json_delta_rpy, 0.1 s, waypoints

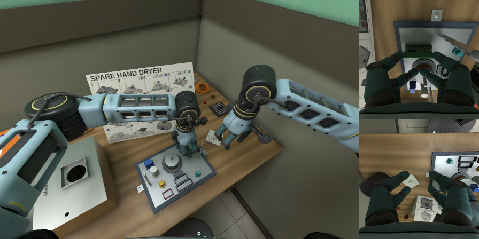R 383 -169 982, 0 0 -100, -50 87 0, 38, tips 19 -27 131, 19 27 131, -19 27 131, -19 -27 131. L 400 -12 894, -1 3 -100, -86 -51 0, 54, tips 19 33 131, 19 -37 131, -19 -9 126, -19 9 126. Base. Camera 130 -1 1394, 63 1 -78, 1 -100 0

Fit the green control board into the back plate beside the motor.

{"right": {"position": {"x": 0.2, "y": 0.7, "z": 0.1}, "rotation": {"roll": -0.1, "pitch": 0.0, "yaw": 0.0}, "thumb": {"thumb_x": 0.3, "thumb_y": 0.4, "thumb_z": -0.9}, "index": {"index_x": 0.0, "index_y": 0.7, "index_z": -0.1}, "middle": {"middle_x": 0.0, "middle_y": 0.3, "middle_z": 0.1}, "ring": {"ring_x": 0.0, "ring_y": 0.5, "ring_z": 0.5}}, "left": {"position": {"x": 0.0, "y": -0.2, "z": -5.8}, "rotation": {"roll": -0.5, "pitch": 0.0, "yaw": 0.0}, "grip": 0.35, "thumb": {"thumb_x": 0.0, "thumb_y": -10.1, "thumb_z": -1.1}, "index": {"index_x": 0.0, "index_y": 17.5, "index_z": -3.0}, "middle": {"middle_x": 0.0, "middle_y": -6.4, "middle_z": 2.2}, "ring": {"ring_x": 0.0, "ring_y": 6.4, "ring_z": 2.2}}, "base": {"forward": -0.2, "left": 0.0, "turn_left": 0.0}}
